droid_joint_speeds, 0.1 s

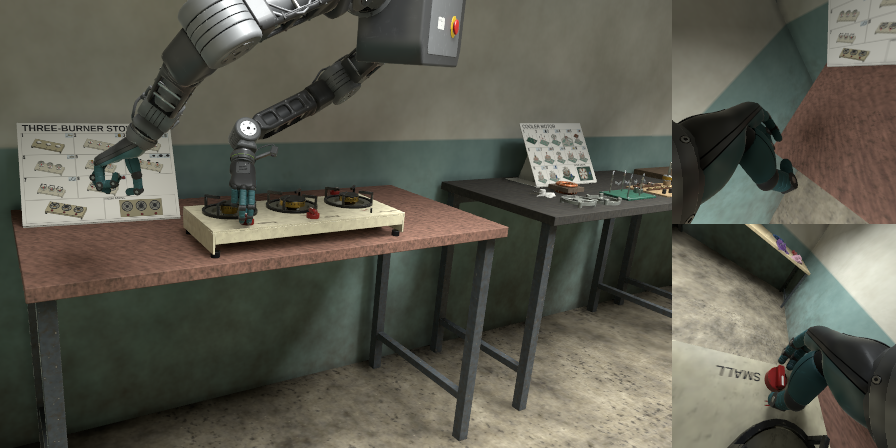R joints 49 9 -94 72 93 -49 -75, 344 120 96, 1 6 -100, -55 84 5, 47, tips 17 15 124, 24 77 125, 6 76 125, -10 42 59. L joints 28 70 -62 106 21 -53 82, 487 399 177, 0 -1 -100, -92 -39 0, 18, tips 17 -24 106, 17 -71 107, 6 -43 74, -10 -40 66. Torso joints 588. Base. Camera -439 1311 490, 39 -88 -27, -90 -42 6

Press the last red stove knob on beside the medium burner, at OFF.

[0.06, 0.05, 0.00, 0.13, -0.02, -0.02, 0.11, 0.52, -0.002, -0.012, 0.000, -0.004, 0.013, -0.002, 0.000, 0.000, 0.000, 0.000, -0.004, 0.019, 0.00, 0.00, 0.00, 0.00, 0.00, 0.00, 0.00, 0.81, 0.000, 0.000, 0.000, 0.000, 0.000, 0.000, 0.000, 0.000, 0.000, 0.000, 0.000, 0.000, -0.001, 0.000, 0.000, 0.00]
